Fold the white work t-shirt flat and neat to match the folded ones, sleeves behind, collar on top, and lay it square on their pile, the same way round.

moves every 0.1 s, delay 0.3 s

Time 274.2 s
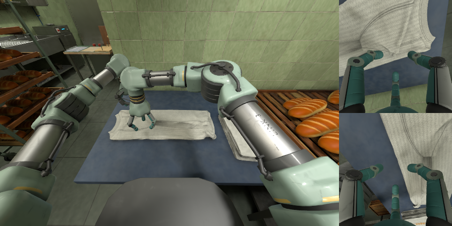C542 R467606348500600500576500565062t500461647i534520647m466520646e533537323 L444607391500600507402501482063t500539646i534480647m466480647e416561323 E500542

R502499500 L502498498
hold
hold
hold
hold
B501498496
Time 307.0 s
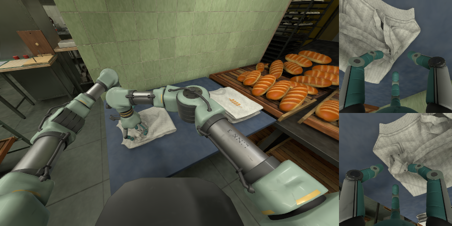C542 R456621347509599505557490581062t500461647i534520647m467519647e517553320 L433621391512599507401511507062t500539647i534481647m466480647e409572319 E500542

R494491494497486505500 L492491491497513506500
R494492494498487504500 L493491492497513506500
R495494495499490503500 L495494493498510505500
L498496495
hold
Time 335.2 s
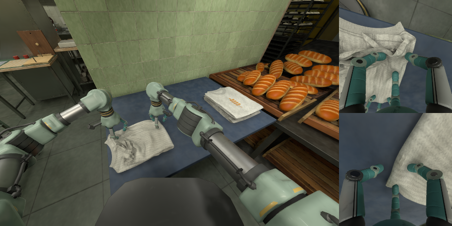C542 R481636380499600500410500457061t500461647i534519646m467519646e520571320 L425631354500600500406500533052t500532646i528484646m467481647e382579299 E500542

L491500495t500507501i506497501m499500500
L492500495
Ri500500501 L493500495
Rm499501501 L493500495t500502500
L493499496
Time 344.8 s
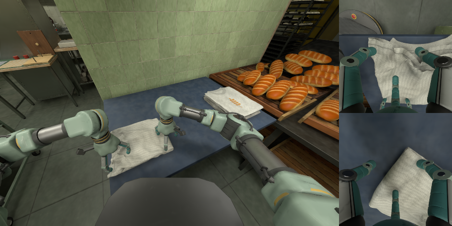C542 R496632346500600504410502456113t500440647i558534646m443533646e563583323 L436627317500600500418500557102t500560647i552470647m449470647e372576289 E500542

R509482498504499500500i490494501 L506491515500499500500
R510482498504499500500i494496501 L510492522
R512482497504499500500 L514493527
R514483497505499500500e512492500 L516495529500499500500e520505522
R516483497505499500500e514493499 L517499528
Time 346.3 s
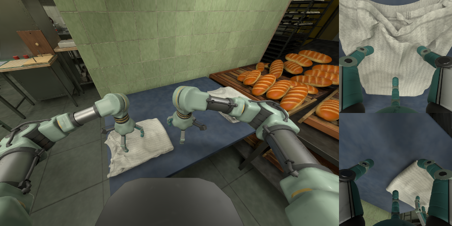C542 R514612344500597524413512453107t500439647i553531647m446531647e581569322 L448629341500600500417500555106t500561647i553469647m447469647e388579305 E500542

R515494498 L501512500
R510496498 L499507498
L497503497
L495500496
L494499496
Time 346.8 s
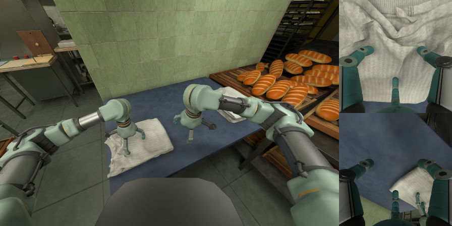C542 R522609344500597526413513452107t500439647i553531647m446531647e590568318 L448635342500600500417500555106t500561647i553469647m447469647e389584304 E500542

L493499496500501500500
L493499495t500501499
L493499495
L492499495
L491500495500501500500m501501500
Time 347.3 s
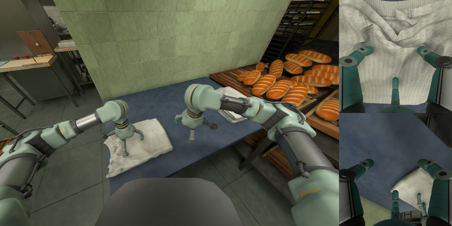C542 R523609344500597526413513452107t500439647i553531647m446531647e590568318 L445636340500600500417500556107t500561647i553469647m446469647e387584302 E500542

L491500494
L491499494
L491499495
L491499495500501500500
L491499495e496503494
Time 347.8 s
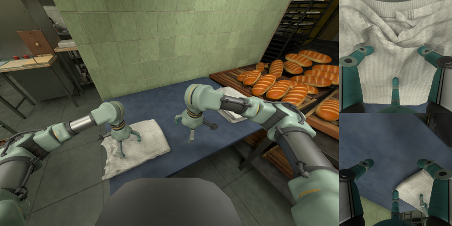C542 R523609344500597526413513452107t500439647i553531647m446531647e590568318 L441636338500600500418500557107t500562646i553469647m446469646e384584299 E500542

L491499495t500500501e495504493
L491500494500501501500m502501500
L492499495
L493499495
L493499496i500501499
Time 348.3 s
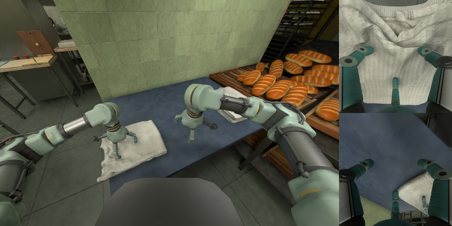C542 R522609344500597526413513452107t500439647i553531647m446531647e590568319 L437636336500600500418500558107t500562647i553469647m446469646e380585295 E500542

L494499496
L495499496500501500500
L496499496
L497500497i500500501
hold
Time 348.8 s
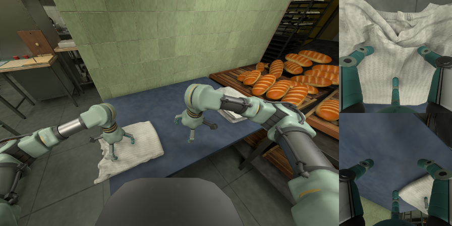C542 R523609344500597526413513452107t500439647i553531647m446531647e590568319 L433636335500600500419500558106t500562647i553470646m447470646e378584293 E500542

hold
Lt500499500m502501501
L500499499
Li500499500
hold
R500498499 Lt500500499
R499499499 Li501500499
hold
R500499499 Lm501500500
hold
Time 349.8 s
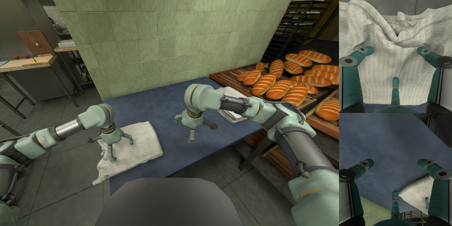C542 R522609344500597526413513452107t500439647i553531647m446531647e590568319 L433636334500600500419500559106t500561646i552469647m447470647e377584292 E500542

Lt500500501
Li500500501
L501496499
L501490499502499500500
L502483499503499500500
L504478499504499500500
L506476500504499500500m500500499
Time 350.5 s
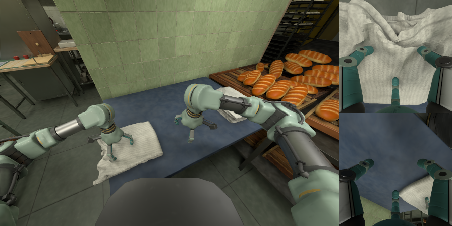C542 R522609344500597526413513452107t500439647i553531647m446531647e590568319 L433635334500600501419500559106t500561647i553469647m447469647e377583292 E500542

L509475501504498500500m499500500
L512475502504498499500m499500500
L515475502505498499500
L518476502505498500500
L522477503505498500500
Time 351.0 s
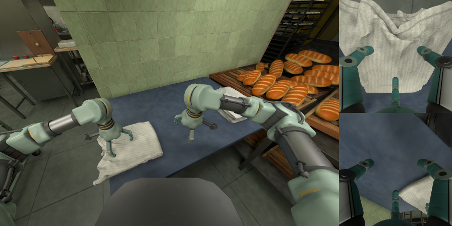C542 R522609344500597526413513453107t500439647i553531647m446531647e590568319 L435626335500600507418496557106t500561647i553469647m447469647e376578293 E500542

L526479505505498500500
L529482505506498500500
L532484505506498500500e523495523
L535486506506498499500
L537488507505498499500
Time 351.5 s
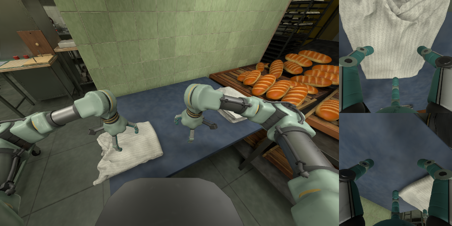C542 R522609344500597526413513453107t500439647i553531647m446531647e590568319 L444616337500599515416492554107t500561647i553469647m447469647e380572300 E500542

L538490507505498500500
L537492507504499500500
L537494507504499500500
L534496506
L532497506e530502516
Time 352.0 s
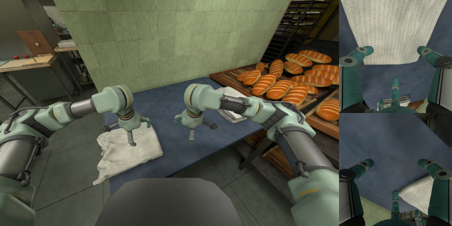C542 R522609344500597526413513453107t500439647i553531647m446531647e590567319 L460610341500597523414488550107t500561647i553469647m447469647e392568311 E500542

L523498504
L513499501
hold
hold
hold
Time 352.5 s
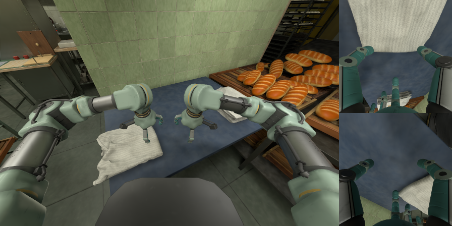C542 R522609344500597526413513452107t500439647i553531647m446531647e590567318 L474609344500597526414487549107t500561647i553469647m447469647e406566319 E500542

hold
hold
L499499499
hold
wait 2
L500498499 B499501500
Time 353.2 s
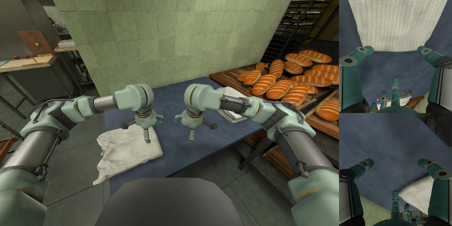C542 R522609344500597526413513452107t500439647i553531647m446531647e590568319 L475609344500597526414487549107t500561647i553469647m447469647e407566319 E500542

B497504497
B491510491
B485518485
B478526479
B473532473
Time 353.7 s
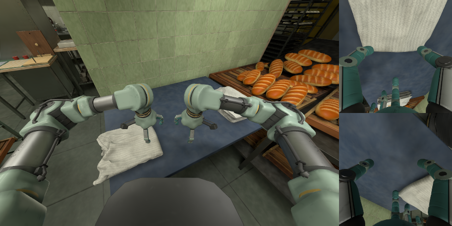C543 R522610343500597526413512452107t500439647i553531647m446531647e589567318 L474609343500597526414487549107t500561647i553469647m447469647e405566318 E500542

B467538468
B464544464
B460548461
B458551458
B456553456
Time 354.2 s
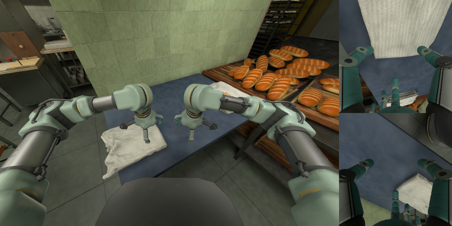C542 R522609343500597526413513452107t500439647i553531647m446531647e590567322 L474609343500597526414487549107t500561647i553469647m447469647e407566320 E500542

B456555455
B456554455
B457553456
B459550458
B461547461
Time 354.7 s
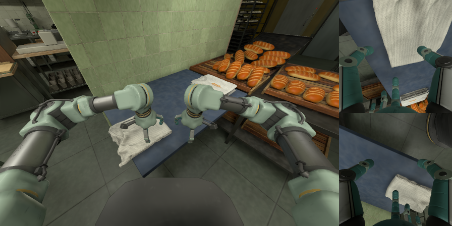C542 R522609344500597526413513452107t500439647i553531647m446531647e590568319 L474609344500597526414487549107t500561647i553469647m447469647e406566320 E500542

B465542465
B469537470
B474531475
B480524480
B487516486
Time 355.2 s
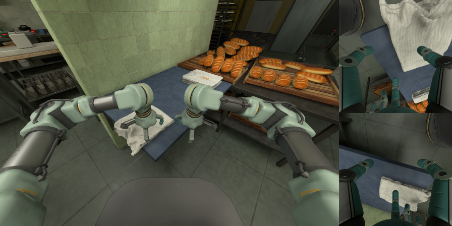C542 R522609344500596526413513453107t500439647i553531647m446531647e591568322 L475609344500597526414487549107t500561647i553469647m447469647e408566321 E500542

B493508493
B497504497
B498506496
B497513491
B496521486
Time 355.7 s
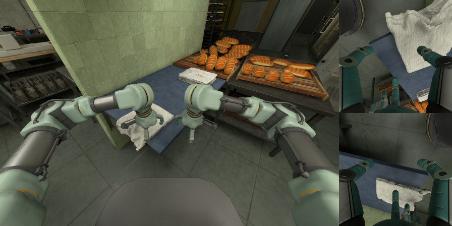C542 R523609344500597526413513453107t500439647i553531647m446531647e591568319 L475609345500597526414487549107t500561647i553469647m447469647e408567320 E500542

B494529482
B492535478
B491541474
B491547470
B490553467
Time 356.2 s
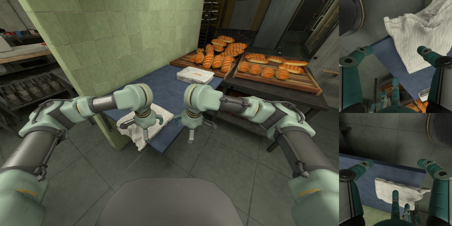C542 R521609343500597526413513452107t500439647i553531647m446531647e590567320 L474609344500597526414487549107t500561647i553469647m447469647e406566319 E500542

B489558463
B488562461
B487565459
B487568457
B487570455
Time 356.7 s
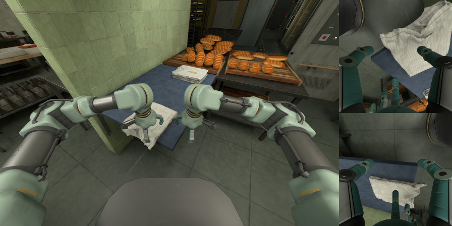C542 R522609344500597526413513453107t500439647i553531647m446531647e589568319 L474609344500597526414487549107t500561647i553469647m447469647e406566319 E500542

B487572454
B486572454
B486572454
B487572454
B487570455
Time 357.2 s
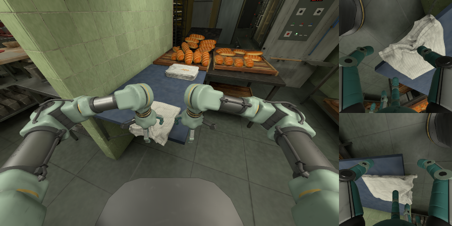C542 R522609344500597526413513452107t500439647i553531647m446531647e590568319 L474609344500597526414487549107t500561647i553469647m447469647e406566319 E500542

B487568457
B487564460
B488561462
B489556464
B490551467
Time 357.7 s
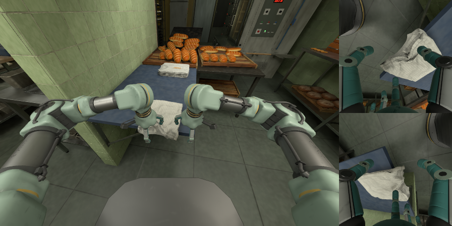C542 R522609344500597526413513452107t500439647i553531647m446531647e592568321 L474609344500597526414487549107t500561647i553469647m447469647e409566319 E500542

B491545471
B492540475
B493533479
B495526483
B496519487
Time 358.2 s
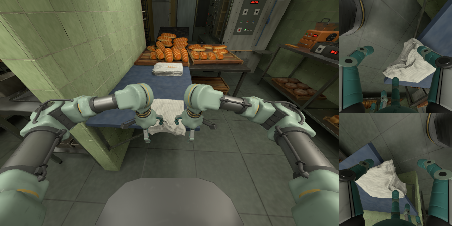C542 R522609344500597526413513453107t500439647i553531647m446531647e591568319 L475609344500597526414487549107t500561647i553469647m447469647e407566320 E500542

B497512492
B499505497
hold
hold
hold
